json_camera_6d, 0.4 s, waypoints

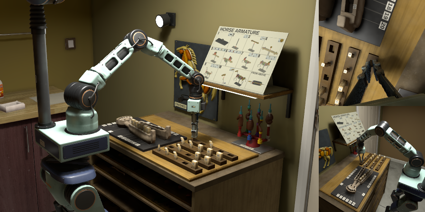R 176 137 2089, 0 96 28, 30 -26 92, 9. Base. Camera 767, 1 -96 -27
{"arm": {"position": [0.176, 0.137, 2.089], "rotation": [-0.955, -0.084, 0.283, 0.295, -0.263, 0.918], "gripper": 0.009}, "base": [0.000, 0.000, 0.000]}

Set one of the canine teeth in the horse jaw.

{"arm": {"position": [0.156, 0.057, 2.077], "rotation": [-0.952, -0.089, 0.292, 0.305, -0.259, 0.916], "gripper": 0.000}, "base": [0.000, 0.000, -0.001]}
